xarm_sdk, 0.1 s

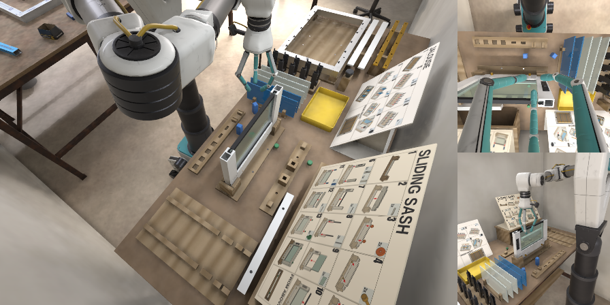R 367 -16 1061, -1 0 -100, 53 85 -1, 36, tips 0 -25 200, 21 12 200, -21 12 199. Base. Camera 610 -532 1590, -31 40 -86, 86 51 -7
arm.set_servo_cartesian([367.3, -16.1, 1061.1, -179.7, -0.3, 147.7])
arm.set_gripper_position(174)
arm.move_thumb(0.0, -24.5, 199.8)
arm.move_index(20.9, 11.8, 199.6)
arm.move_middle(-20.8, 12.4, 199.3)
base.move(0.0, 0.0, 0.0)

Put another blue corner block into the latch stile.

arm.set_servo_cartesian([359.1, 2.9, 1056.3, -179.7, -0.4, 128.8])
arm.set_gripper_position(175)
arm.move_thumb(0.0, -24.6, 199.8)
arm.move_index(21.0, 11.8, 199.5)
arm.move_middle(-21.2, 12.2, 200.1)
base.move(-0.2, -0.1, 0.0)
